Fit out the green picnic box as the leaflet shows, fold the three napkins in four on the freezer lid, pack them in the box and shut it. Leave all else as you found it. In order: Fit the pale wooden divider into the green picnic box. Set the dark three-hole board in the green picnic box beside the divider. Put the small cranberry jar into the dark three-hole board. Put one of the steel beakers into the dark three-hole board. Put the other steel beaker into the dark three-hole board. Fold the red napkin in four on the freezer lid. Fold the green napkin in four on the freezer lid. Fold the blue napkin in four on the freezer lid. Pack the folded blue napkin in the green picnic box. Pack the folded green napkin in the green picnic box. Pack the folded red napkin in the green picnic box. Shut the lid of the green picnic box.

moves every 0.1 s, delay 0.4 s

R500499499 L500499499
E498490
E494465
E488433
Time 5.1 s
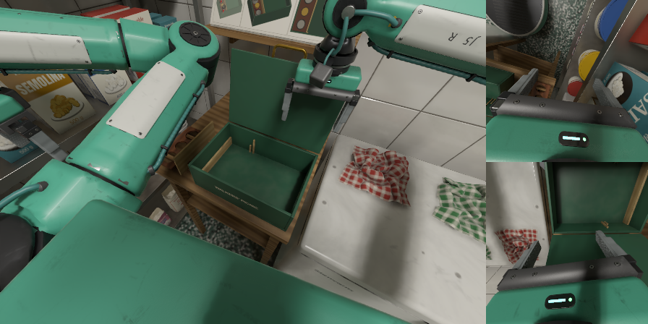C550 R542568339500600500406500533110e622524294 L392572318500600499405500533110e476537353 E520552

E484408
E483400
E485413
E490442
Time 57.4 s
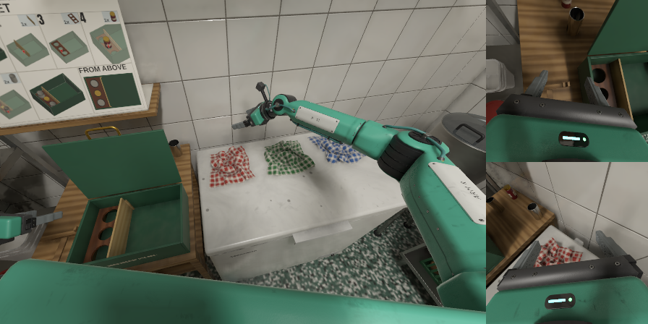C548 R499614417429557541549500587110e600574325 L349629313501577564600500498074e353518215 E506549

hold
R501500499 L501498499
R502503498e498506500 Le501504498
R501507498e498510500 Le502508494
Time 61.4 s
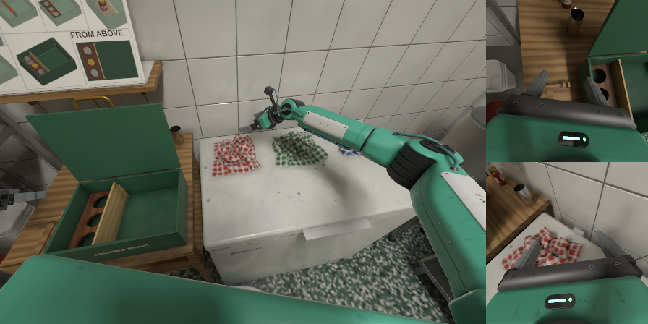C546 R512615416432557546556500583110e606574317 L355605324506577564600500491074e357538200 E510547

E562478
hold
hold
hold
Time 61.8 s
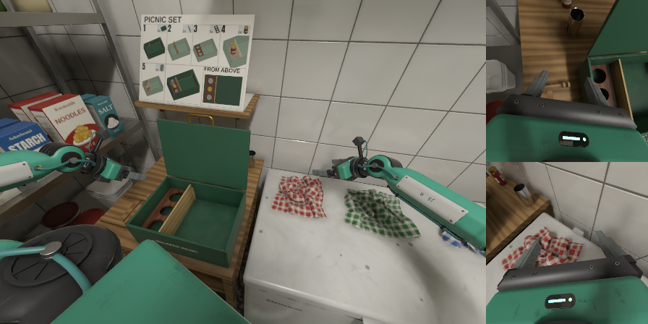C537 R594618391460557572587500549110e633577260 L411608378534577555585500448074e357540267 E537538

hold
hold
hold
L502504512
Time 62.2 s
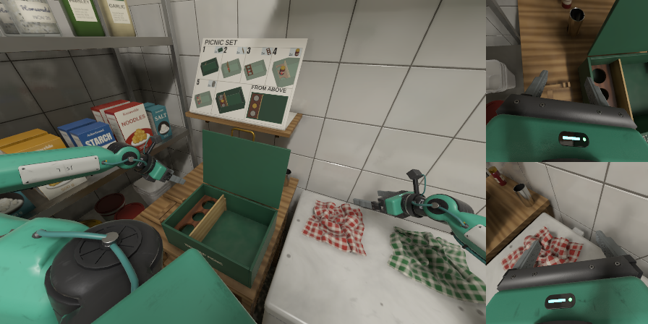C533 R618619374471557577594500535110e636578239 L435609390542577549576500435074e364542289 E546534

L505510526
L506513531500501500500e506511536
L506512531e506513533
L505511530
L506511529
L510512531
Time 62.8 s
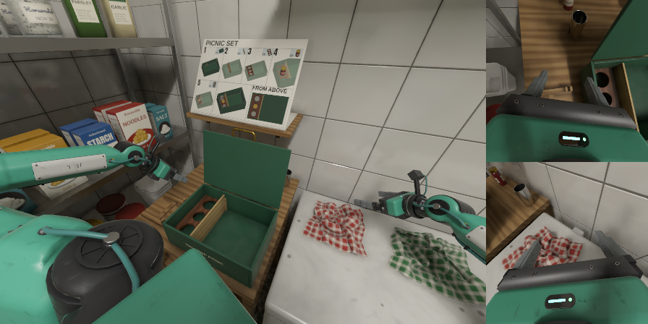C533 R618619374472557577594500535110e636578239 L436611395542577549576500435074e365543296 E546534

L514513534
L515514535
L515513533
L517510529501501500500e517513531
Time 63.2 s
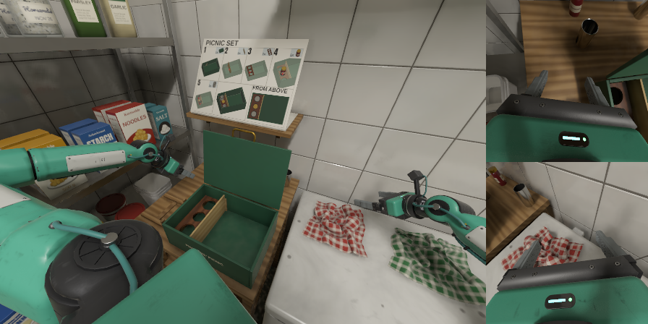C533 R618619374472557577594500535110e636578238 L439618410543577548575499434074e369548310 E546534

L519507525501503500500
L520506524501504500500
L520507523500503500500
L520507523500503500500
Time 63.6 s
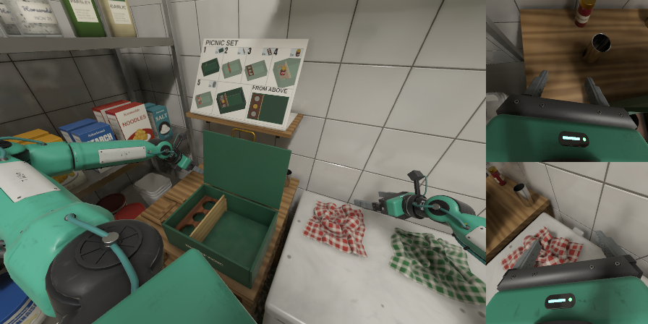C533 R618619373472557577594500535110e636578238 L445625426543577548575499434074e375552326 E546534

L518506521501504500500
L511503512
L503499503
hold
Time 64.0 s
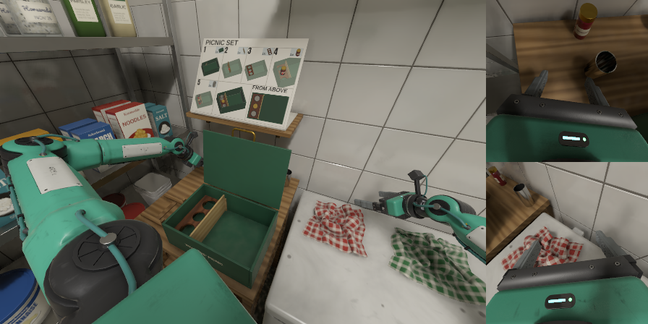C533 R618619373472557577594500535110e636578238 L453628437545576546572500430074e383556338 E546534

hold
L507499505500499500500
L514500511
L516500513500499501500
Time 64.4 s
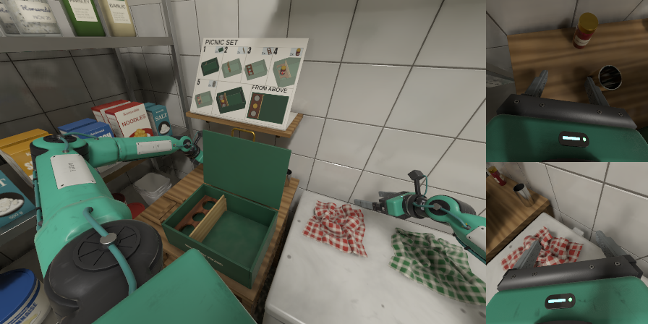C533 R618619373472557577594500535110e636578237 L459631444547576544569500428074e388558344 E546534

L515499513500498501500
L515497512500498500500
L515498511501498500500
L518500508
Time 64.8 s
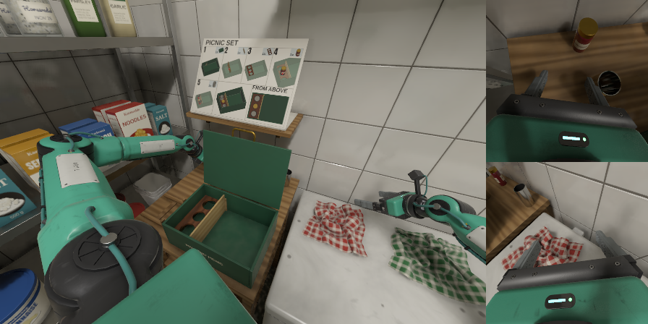C533 R618619373472557577594500535110e636578238 L461631447547576545570500428074e391559347 E546534

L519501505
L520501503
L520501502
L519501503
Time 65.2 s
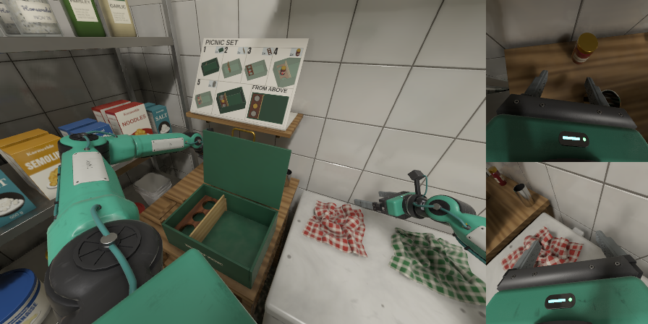C533 R618619373472557577594500535110e636578238 L468631454545577546572500430074e397561353 E546534

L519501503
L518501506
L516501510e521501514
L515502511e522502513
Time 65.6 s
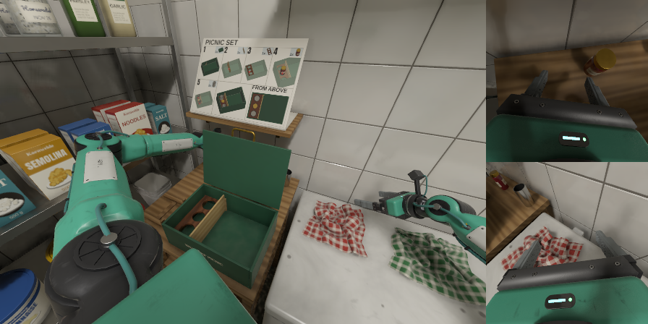C533 R618619373472557577594500535110e636578238 L476632456545577546572500430074e403563357 E546534

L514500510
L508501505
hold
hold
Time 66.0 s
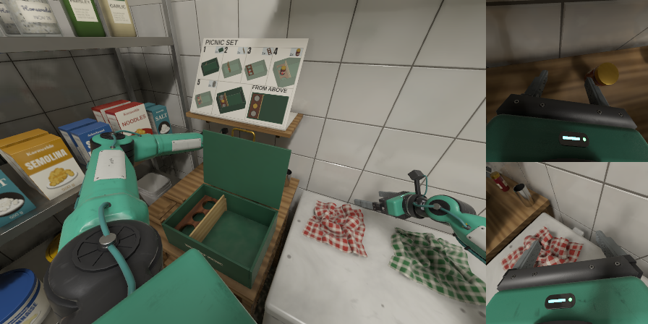C533 R618619373472557577594500535110e636578238 L485634460545577546572500430074e409564362 E546534

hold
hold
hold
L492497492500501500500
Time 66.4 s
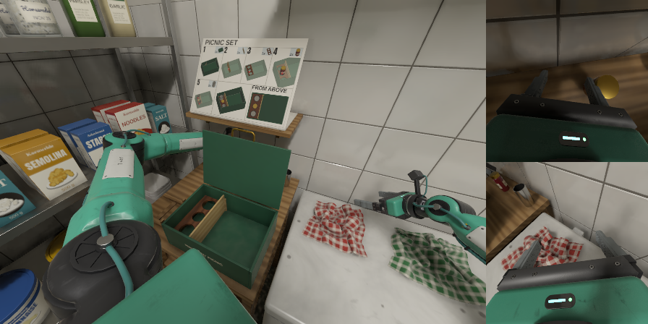C533 R618619373472557577594500535110e635578238 L488635463545577546572500430074e414565364 E546534

L484495485500502500500
L481494482500502500500
L484495482500503500500
L494496484500507500500
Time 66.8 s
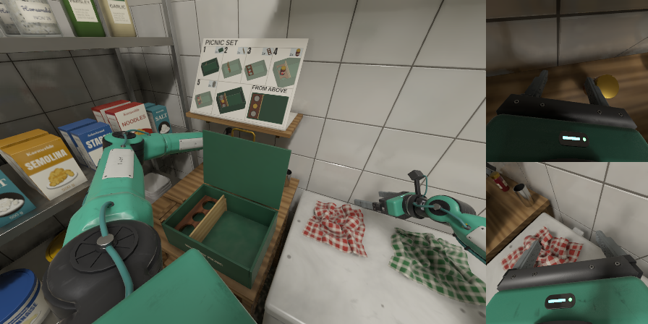C533 R618619373472557577594500535110e635578238 L488635463545577546572500430074e414565364 E546534

L504497485500512500500
L509497485500514500500
L510497485500514499500
L512498487500514499500
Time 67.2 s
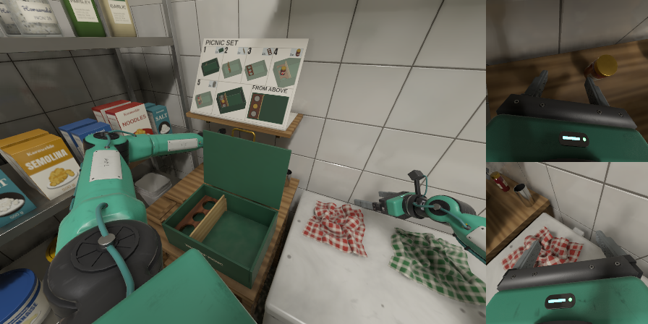C533 R618619373472557577594500535110e636578238 L481633456547577544568500427074e406563359 E546534

L516498489500513500500
L518499491500513500500
L517499492500513500500
L511498494500508500500
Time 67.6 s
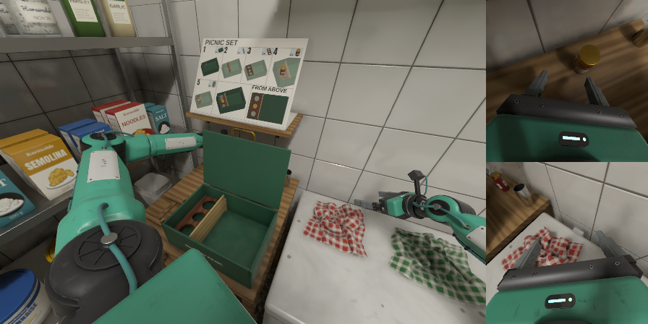C533 R618619373471557577594500535110e635578238 L485632450555576534552500414074e404563358 E546534

hold
hold
hold
hold
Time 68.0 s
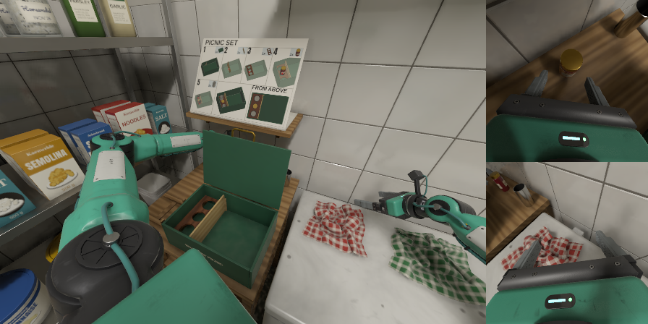C533 R618619373472557577594500535110e635578238 L493632447561576522534500406074e408565361 E546534

L509501502
L519503505
L523504506
L520502506
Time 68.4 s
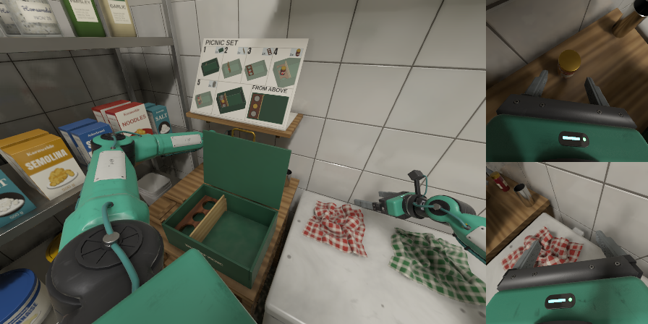C533 R618619373472557577594500535110e636578238 L493632447561576522534500406074e409565361 E546534

L512500503
hold
hold
hold
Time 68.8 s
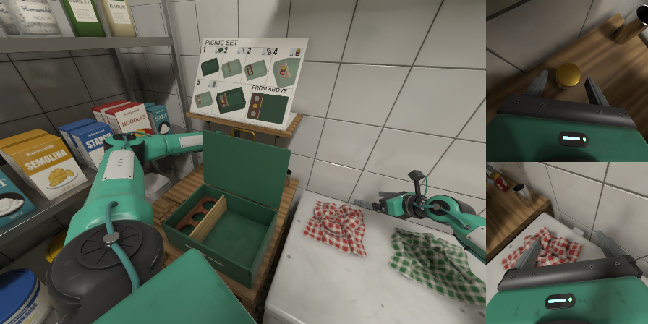C533 R618619373472557577594500535110e635578238 L500634449561577522534500406074e414567364 E546534

L500499499500500500495
hold
L500498499500500500495
hold
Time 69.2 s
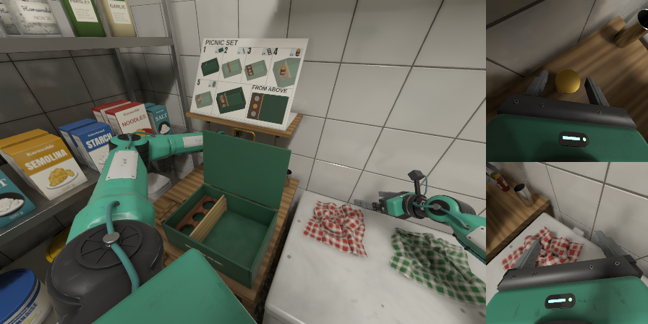C533 R618619373472557577594500535110e636578238 L502634450561576522534500406074e417567365 E546534

L500498498500500500495
hold
L500498498500500500495
hold
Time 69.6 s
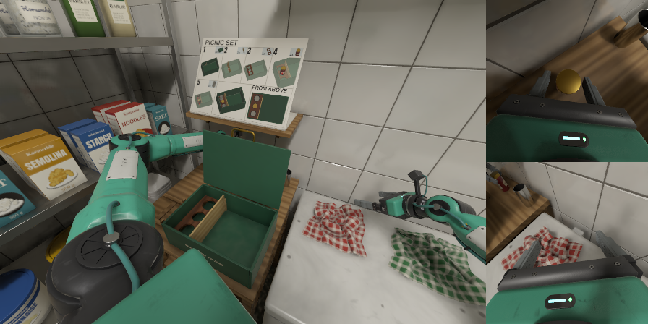C533 R618619373472557577594500535110e635578238 L502635450561577522534500406064e417567365 E546534

L500498499500500500495
hold
L500499498501500500495
L500499498
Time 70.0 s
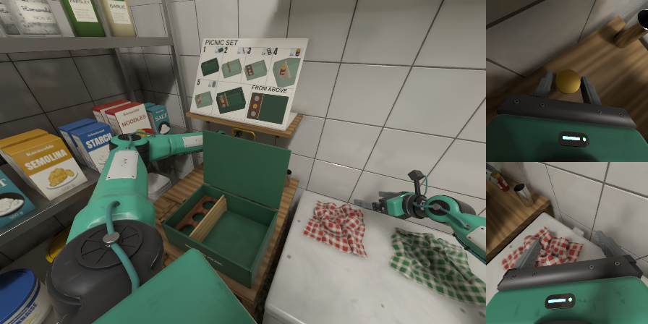C533 R618619373472557577594500535110e635578238 L502634450561577522534500406054e417567365 E546534

L500499499500500500495
L500498499
hold
hold
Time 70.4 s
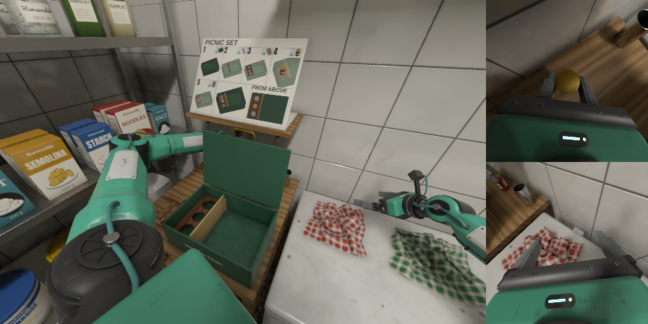C533 R618619373472557577594500535110e635578238 L502634450561576522534500406044e417567365 E546534

L500498499500500500495
hold
L499495499
L496492500500499500500
L488493502500494500500
L481496504501488500500
L477497504501486500500
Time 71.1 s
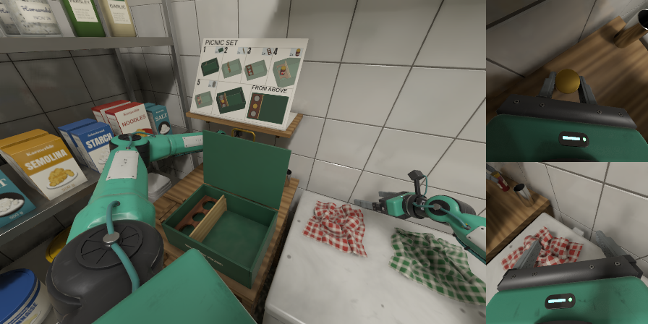C533 R618619373472557577594500535110e635578238 L502635450561577522534500406043e417567365 E546534

L477497504500486500500
L477497505500486500500
L476498504500486500500
L471499502500488500500
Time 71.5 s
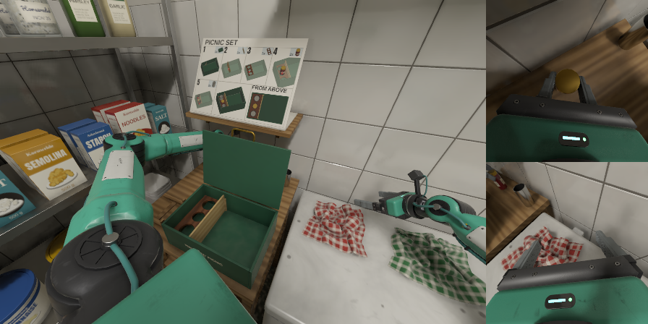C533 R617619373472557577594500535110e635578237 L497633452558577528543500410043e413566363 E546534

L466498500500490500500
L464497499500491500500
L465497497500492500500
L468497489500494500500
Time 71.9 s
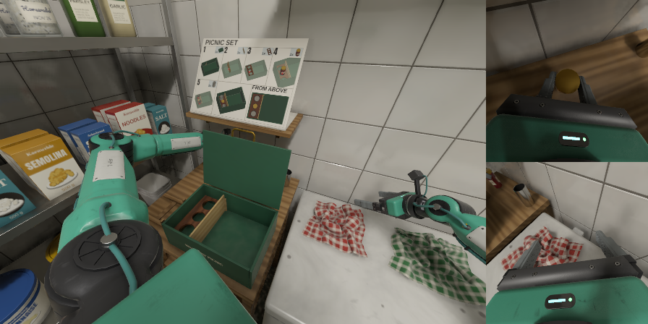C533 R618619373472557577594500535110e636578238 L488633454552576538559500419043e407564360 E546534

L471496480500496500500
L472496476
L473495474500499500500e478494479
L477492473e478495477
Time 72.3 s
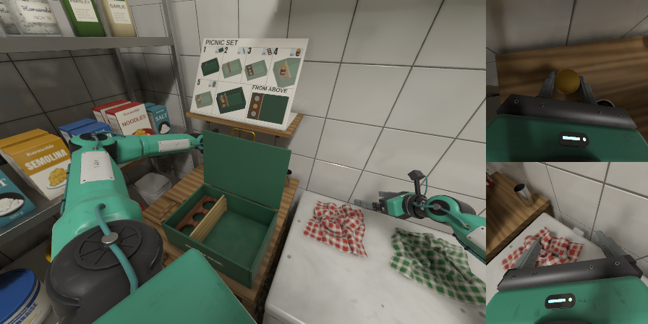C533 R618619373472557577594500535110e636578238 L471632454545576546572500430043e399562354 E546534

L480489471500501500500e479495476
L482488470e481495477
L483488470500502500500e481495474
L483488470500502500500
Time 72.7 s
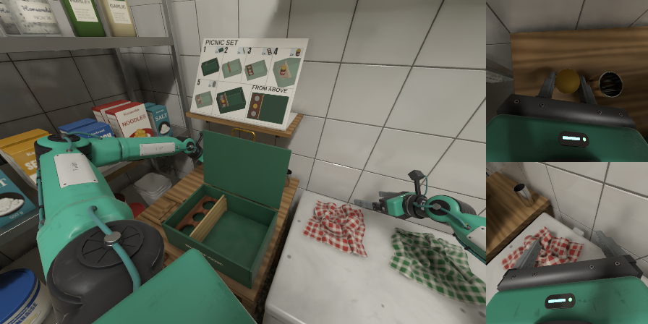C533 R618619373471557577594500535110e636578238 L459631444543576548575500434043e388558344 E546534

L482488470500502500500
L483487470500502500500
L484487470500503500500
L489485469500505500500e488499474
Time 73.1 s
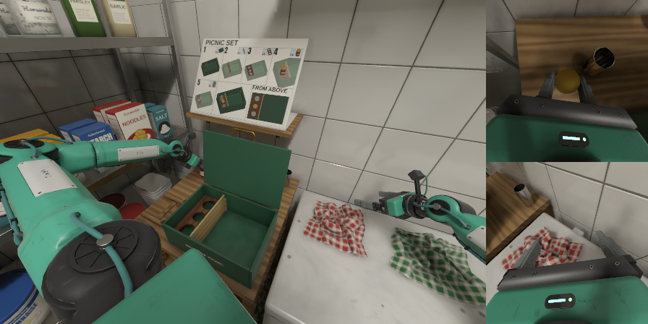C533 R618619373472557577594500535110e636578238 L451627432544576547574500432043e379555332 E546534

L494482468500508500500e488504473
L496481467500510500500e489503473
L496481467500510499500
L496481467500510499500
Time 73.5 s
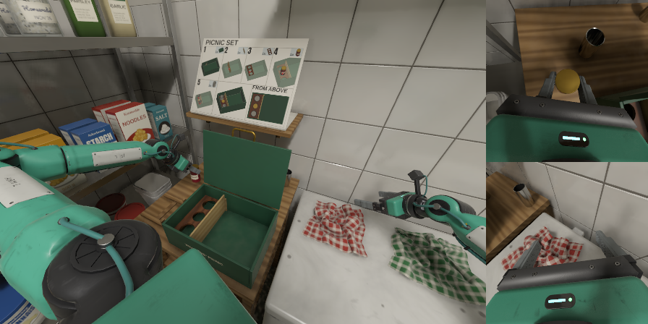C533 R618619373472557577594500535110e636578238 L444623420545577546572500431043e372552318 E546534

L496481467500510500500
L496481467500510500500
L498482467500510500500
L507488466500510500500e497505483
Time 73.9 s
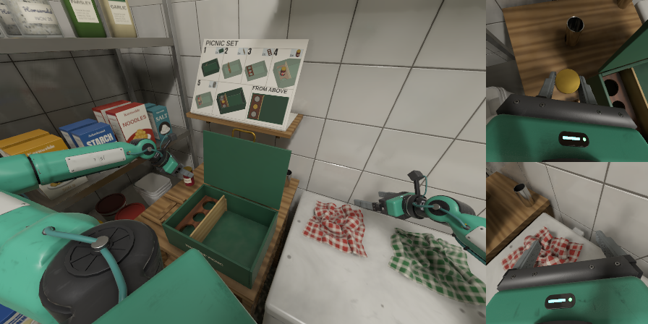C533 R618619373472557577594500535110e636578238 L441616406550577541563500422043e367553305 E546534

L517494465500511500500e498506489
L521496465500512500500
L522497465500511499500
L522499470
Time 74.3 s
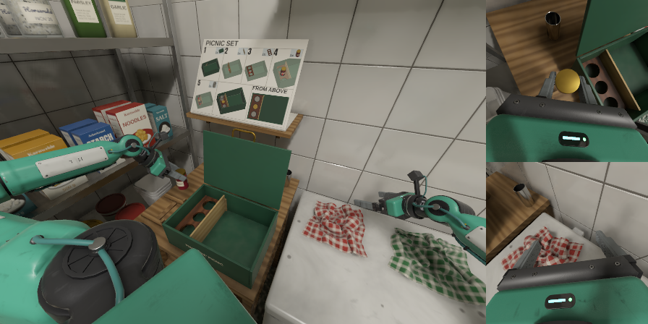C533 R618619374472557577594500535110e636579238 L440608390556577532549500413043e364553293 E546534

L522500476500502500500e500497500
L523501479e500497503
L521501481
L513500487
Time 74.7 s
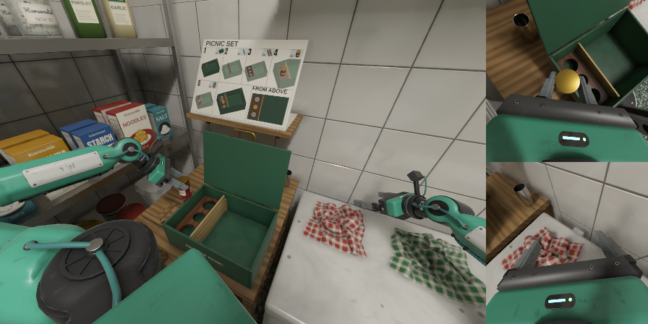C533 R618620374471557577594500535110e635579238 L449607376561576522534500406043e363555288 E546534

hold
hold
hold
hold
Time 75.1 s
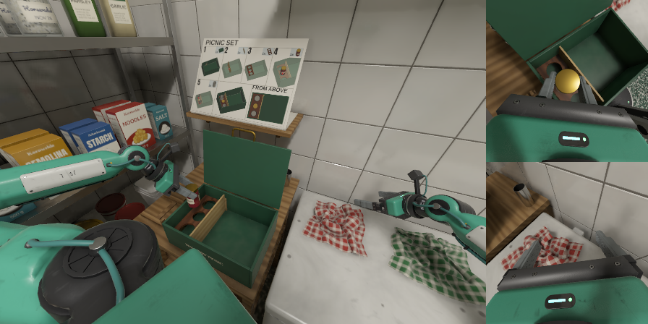C533 R618619374472557577594500535110e636578238 L459607367561577521532500405043e363552288 E546534

hold
L500506498
L501513498
L501515498
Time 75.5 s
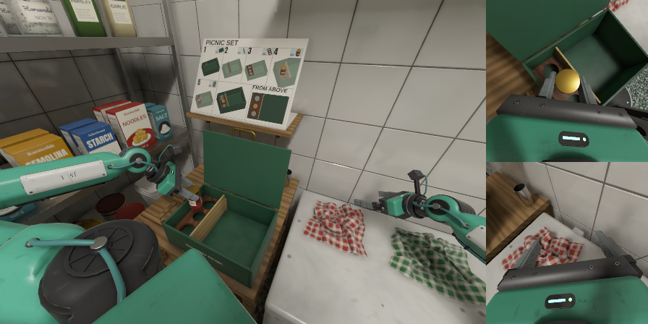C533 R618619374472557577594500535110e636578238 L460607366561577521532500405043e363552288 E546534

L501515498
L500515498
L500515498e500504505
L500515498
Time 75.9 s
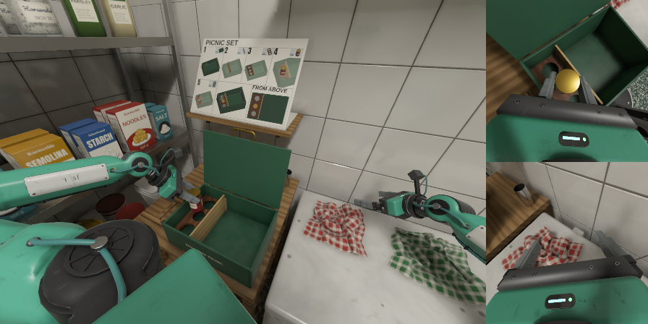C533 R618619374472557577594500535110e636578239 L460610366561576521532500405043e363551289 E546534

L500513499
L500508498
hold
hold
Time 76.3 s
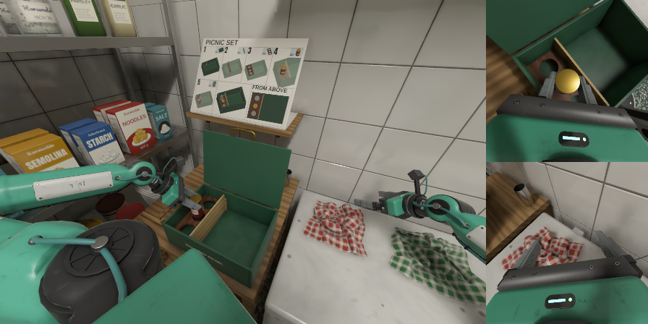C533 R618619374472557577594500535110e636578238 L461619365561577521532500405043e364552291 E546534

hold
L499498498500507500500
L499498498500515500500
L500498498500517500500
L500498498500517499500
